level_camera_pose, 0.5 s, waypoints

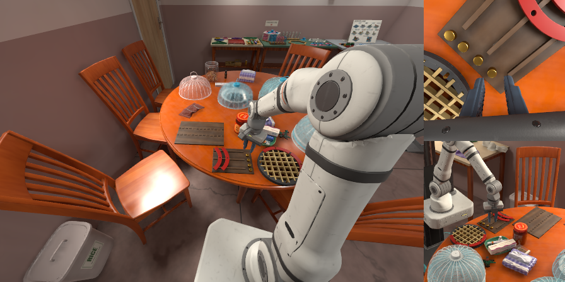R 179 529 446, 1 100 0, -76 0 65, 26. Camera 597, 0 73 68, 100 0 0
R545632362501600500424500565026

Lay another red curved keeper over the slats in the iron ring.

R521635356500600500400500508026
